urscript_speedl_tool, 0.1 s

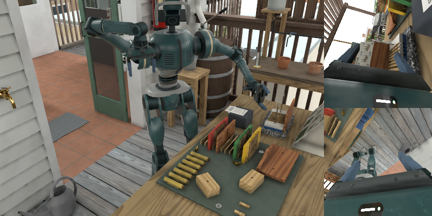R -111 520 1343, 0 100 0, -93 0 -37, 110. L 591 785 1521, 10 2 -99, -1 100 2, 100. Base. Camera 920, -1 47 88, 100 3 0

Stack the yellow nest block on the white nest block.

speedl(in_tool([0.000, 0.000, 0.000, 0.00, 0.00, 0.00]), a=5) # right
rq_move(0) # right
speedl(in_tool([0.081, -0.044, 0.124, -0.44, 0.01, -0.48]), a=5) # left
rq_move(106) # left
set_base([0.000, 0.000, 0.00])
